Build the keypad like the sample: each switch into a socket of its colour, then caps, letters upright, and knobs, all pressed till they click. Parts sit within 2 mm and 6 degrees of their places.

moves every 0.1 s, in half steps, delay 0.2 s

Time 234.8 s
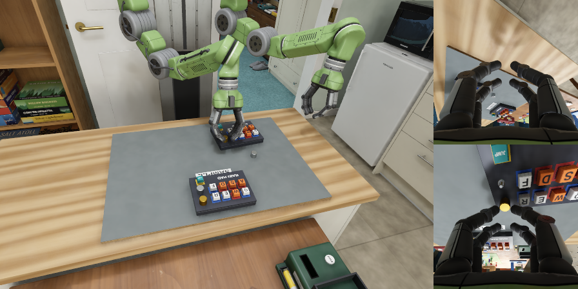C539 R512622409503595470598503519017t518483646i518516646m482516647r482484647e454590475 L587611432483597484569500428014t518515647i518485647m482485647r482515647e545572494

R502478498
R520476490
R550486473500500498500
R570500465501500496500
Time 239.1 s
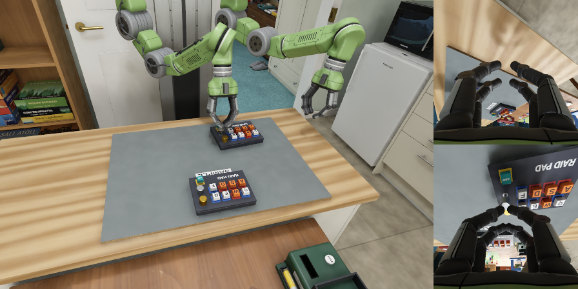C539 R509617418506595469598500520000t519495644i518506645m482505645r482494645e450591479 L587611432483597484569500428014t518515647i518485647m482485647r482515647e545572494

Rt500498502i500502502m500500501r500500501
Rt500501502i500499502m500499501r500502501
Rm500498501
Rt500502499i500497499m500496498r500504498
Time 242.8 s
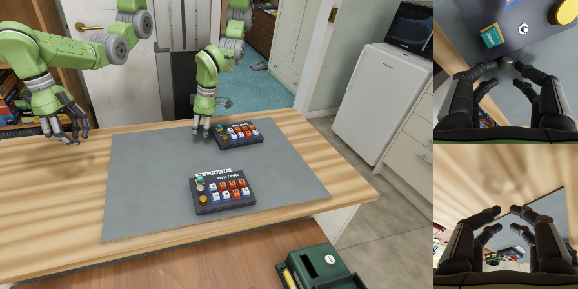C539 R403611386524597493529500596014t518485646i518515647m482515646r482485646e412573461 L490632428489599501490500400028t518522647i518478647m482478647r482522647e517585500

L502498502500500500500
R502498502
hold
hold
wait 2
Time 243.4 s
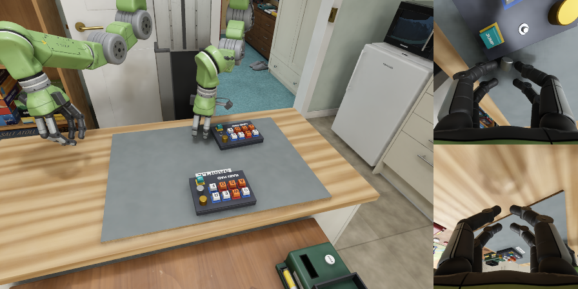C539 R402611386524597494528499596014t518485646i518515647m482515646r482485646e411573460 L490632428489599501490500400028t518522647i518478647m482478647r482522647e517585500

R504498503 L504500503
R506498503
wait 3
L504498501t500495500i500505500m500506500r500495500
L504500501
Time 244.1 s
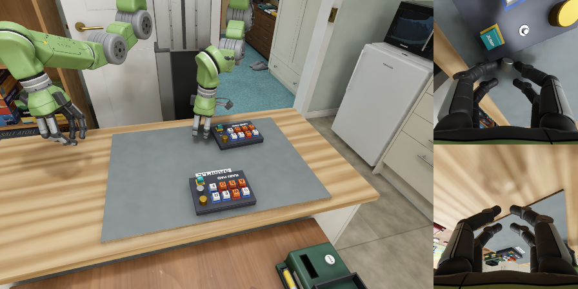C539 R402611386524597494528499596014t518485646i518515647m482515646r482485646e411573460 L490632428489599501490500400028t518522647i518478647m482478647r482522647e517585500

L504500503t500495500i500505500r500495500
Lt500495500i500506500m500506500r500495500
Lt500495500i500506500m500506500r500495500
Lt501500500i500501500m500506500r500495500
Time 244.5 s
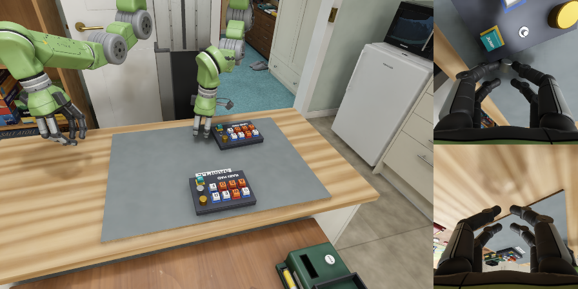C539 R402611386524597494528499596014t518485646i518515647m482515646r482485646e411573460 L491632428489599501490500400018t518517647i518483647m482484647r482516647e517585501

Lm500506500r500495500
L500500500t500501499m500506500r500495500
L493494497500504500500m500506500r500495500
L481488494500512500500r500495500
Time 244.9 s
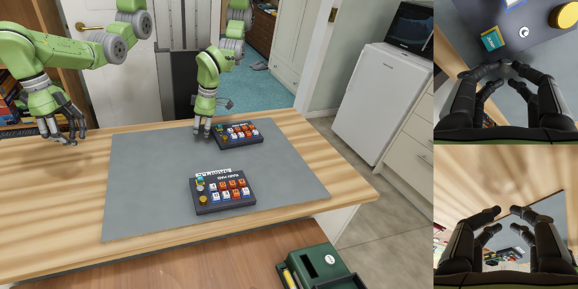C539 R402611386524597494528499596014t518485646i518515647m482515646r482485646e411573460 L491632428490599501490500400018t519517647i518483647m482492647r482511647e517585500

L464490487500520500500t500499500i500503499m500502499r500499499
L455496481500526500500t500494498i500510496m500509495r500492496
L459500482500524500500t500489496i500518493m500516491r500485492
L470502488498518502500t500485494i500521491m500519489r500481490
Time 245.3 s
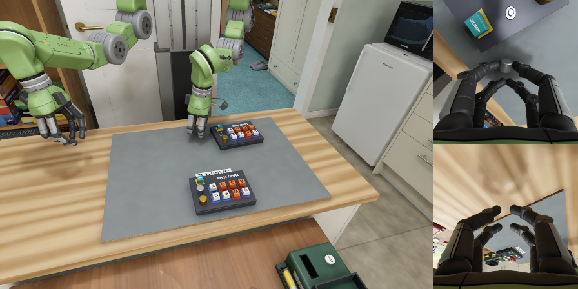C539 R402611386524597494528499596014t518485646i518515647m482515646r482485646e411573460 L484631425490599503477501403016t518517647i518484647m482495647r482508646e514583495

L483506495498510502500i500519492
L494506499
hold
L502500502
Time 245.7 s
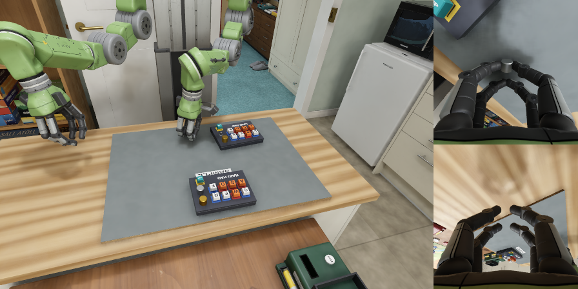C539 R402611386524597494528499596014t518485646i518515647m482515646r482485646e411573460 L479632423490599503469500405013t518516646i518486646m482496646r482507646e512583492

hold
hold
hold
L502498502500502500500t500493497i500509497m500509496r500491496
L502500502t500499500i500501500m500501500r500499500
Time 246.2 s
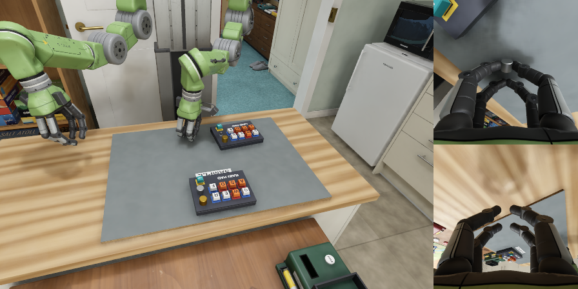C539 R402611386524597494528499596014t518485646i518515647m482515646r482485646e411573460 L479632422490599503469500405013t518516646i518486646m482496646r482507646e512583492

L502500502500500500500t500501500i500499500m500499500r500501500
Lt500502500i500499500m500499500r500501500
Lt500502499i500498499m500498499r500502499
Lt500502499i500498499m500498499r500502499
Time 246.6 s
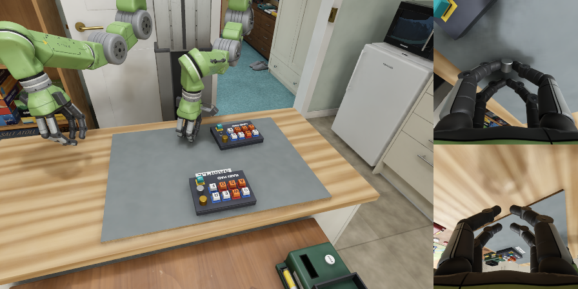C539 R402611386524597494528499596014t518485646i518515647m482515646r482485646e411573460 L479632423490599503468500405017t518517647i518484647m482494646r482508646e512583492

Lt500508500i500492500m500487500r500513500
Lm500483501r500514501
Lt500504501
Lt500499500
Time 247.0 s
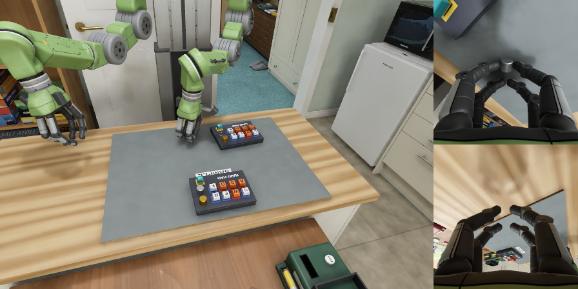C539 R402611386524597494528499596014t518485646i518515647m482515646r482485646e411573460 L479632423490599503468500405027t518523646i518480646m482488646r482515646e512583492

hold
Lt500499500r500501500
hold
hold
hold
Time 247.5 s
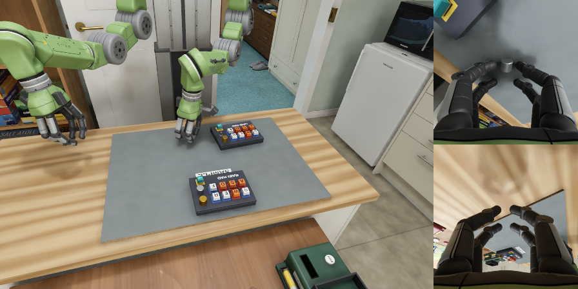C539 R402611386524597494528499596014t518485646i518515647m482515646r482485646e411573460 L479632423490599503468500405032t518524647i518476646m482476647r482524646e512583492

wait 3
L508498500499502496500
L522496494496504489500
L531496490494506487500
L533500490494508487500
L528502491496506487500
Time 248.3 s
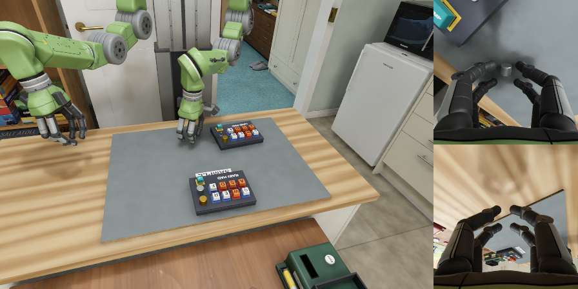C539 R402611386524597494528499596014t518485646i518515647m482515646r482485646e411573460 L483632421496600501466500406032t518524647i518476646m482476647r482524646e512582492

L519502496496502491500
L511500498497502495500
hold
hold
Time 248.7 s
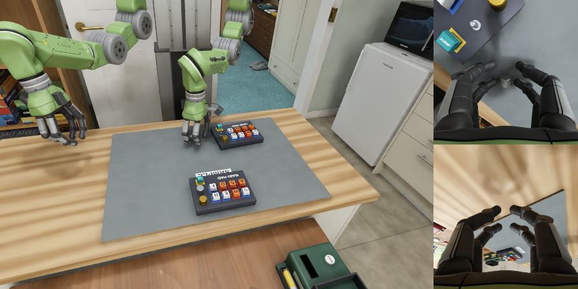C539 R402611386524597494528499596014t518485646i518515647m482515646r482485646e411573460 L487632419503600499463500407032t518524647i518476646m482476647r482524646e512582492

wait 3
Lt500495500i500505500m500505500r500495500
hold
Lt500495500m500505500
Lt500495500i500505500m500505500r500495500
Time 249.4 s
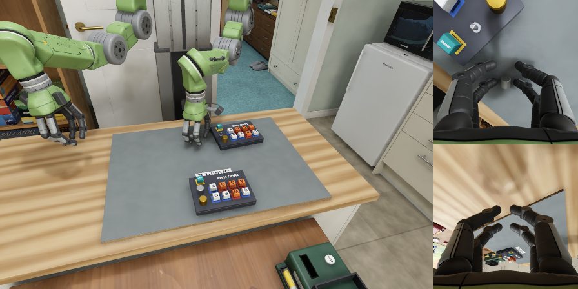C539 R402611386524597494528499596014t518485646i518515647m482515646r482485646e411573460 L487632419503600499462500407024t518520647i518480646m482480647r482520646e512582492

Lt500495500i500505500m500505500r500495500
Lt500495500m500505500r500495500
Lt500495500i500505500m500505500r500498500
Lt500495500i500505500m500500499r500501500
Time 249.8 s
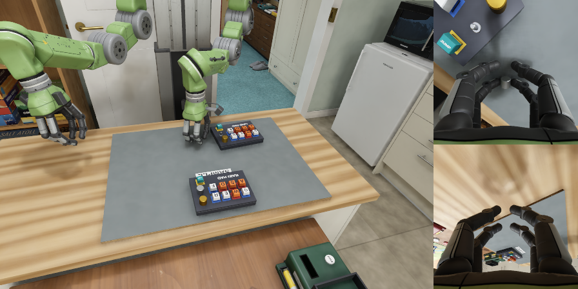C539 R402611386524597494528499596014t518485646i518515647m482515646r482485646e411573460 L487632419503600499462500407014t518514647i518484646m482484647r482516647e512582492

Lt500495500i500505500m500500499
Lt500495500i500505500r500500499
Lt500495500i500505500
Lt500496500i500505500r500499500
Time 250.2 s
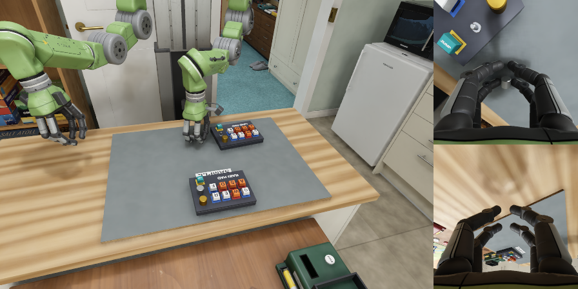C539 R402611386524597494528499596014t518485646i518515647m482515646r482485646e411573460 L487632419503600499462500407002t518508647i518490647m482484646r482518647e512582492

Lt500499500i500503500
Lt500496498i500505497m500506498r500494498
Li500505497
Lt500497498i500504498m500505499r500495498
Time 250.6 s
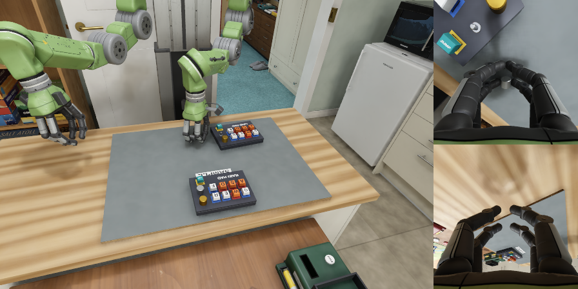C539 R402611386524597494528499596014t518485646i518515647m482515646r482485646e411573460 L487632419503600499462500407000t518506647i518493647m482484646r482517647e512582492

Lm500504499
hold
Li500504498
hold
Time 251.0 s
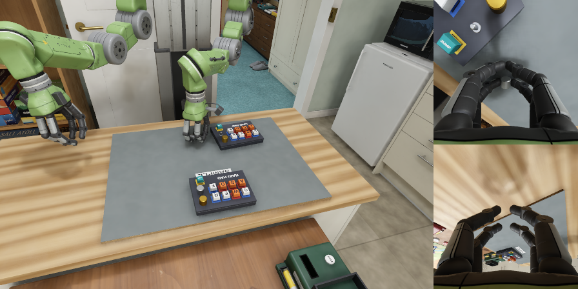C539 R402611386524597494528499596014t518485646i518515647m482515646r482485646e411573460 L487632419503600499462500407000t518505646i518493646m482485646r482516646e512582492

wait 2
L502494502
L502486502
L500480502497502493500
L495478503492504480500
L491482506485508464500t500498499
L486488508477512451500
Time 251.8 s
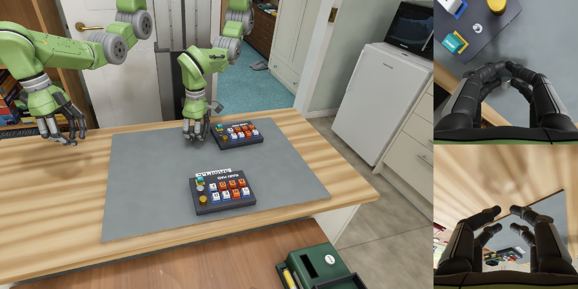C539 R402611386524597494528499596014t518485646i518515647m482515646r482485646e411573460 L487629419510599496461500408000t518505646i518493646m482485646r482516646e511580492

L485494505473516442500i500503499
L487498506469518439500
L489498504465516440500
L491500504464516444500
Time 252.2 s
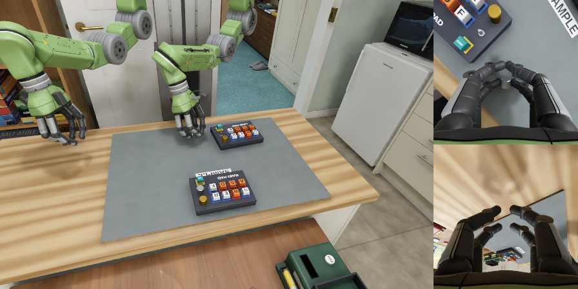C539 R402611386524597494528499596014t518485646i518515647m482515646r482485646e411573460 L485627419542588478453500412000t518506646i518493646m482485646r482516646e504580496

L493502503467514451500e477510514
L496504501470512455500
L498502502475512462500
L498504502477510471500t500497499i500504499
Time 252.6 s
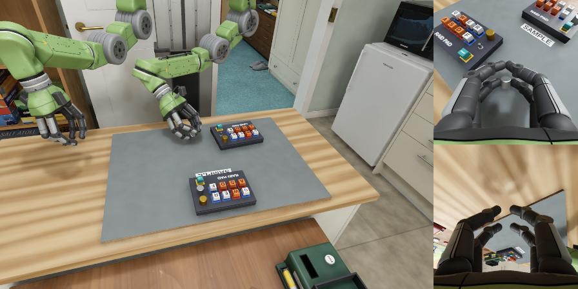C539 R402611386524597494528499596014t518485646i518515647m482515646r482485646e411572460 L484626419568557453443500418000t518506646i518493646m482485646r482516646e499582499

L500504500482508478500
L502508502489504486500
L500510502493502493500i500504498
L502510502
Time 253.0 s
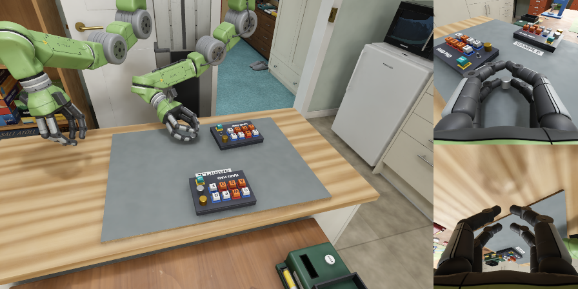C539 R402611386524597494528499596014t518485646i518515647m482515646r482485646e411573460 L483627418574534442438500422000t518505646i518493646m482485646r482516646e496585499

L502506502t500498499
L502502502500500500500
hold
hold
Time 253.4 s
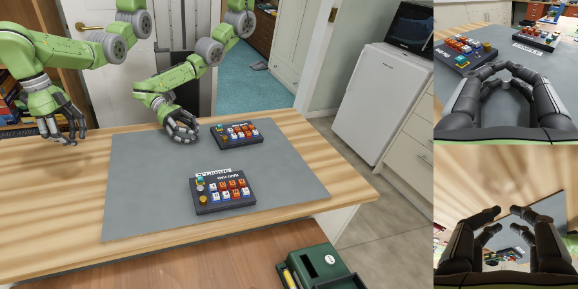C539 R402611386524597494528499596014t518485646i518515647m482515646r482485646e411573460 L483629418574531441438500422000t518506646i518493646m482485646r482516646e496585499

L502500502t500499499i500501499m500503499r500497499
L502502502t500506500i500495500m500499500r500501500
Lt500514500i500487500m500495500r500504500
Lt500515500i500486500m500494500r500505500
Lt500510500m500494500r500505500
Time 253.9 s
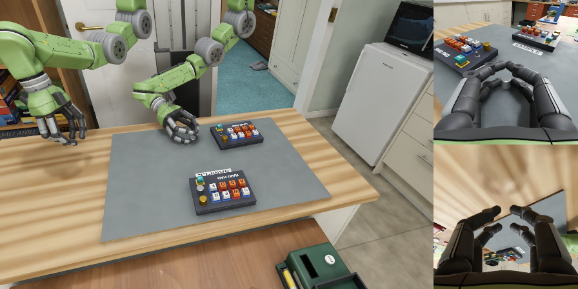C539 R402611386524597494528499596014t518485646i518515647m482515646r482485646e411573460 L483629418574531441437500422002t518509646i518491646m482484646r482517646e496585499

Lm500497500
Lr500501500
hold
hold
